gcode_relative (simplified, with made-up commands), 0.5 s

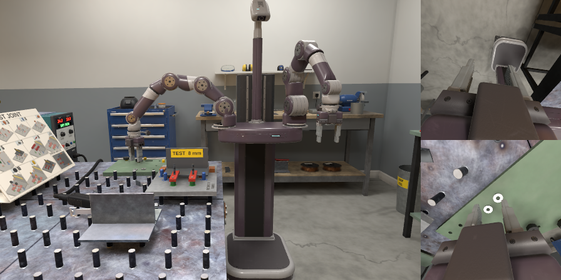R 100 -664 88, 1 0 -100, -47 -88 -1, 43. L 328 261 232, -1 0 -100, -3 -100 0, 65. Base. Camera 1570 -211 481, -98 -3 -19, -3 100 -2

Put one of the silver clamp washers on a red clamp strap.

T1 G91 G1 X-11.0 Y-8.4 Z-7.4 A-0.1 B0.4 C-1.0 S42.9
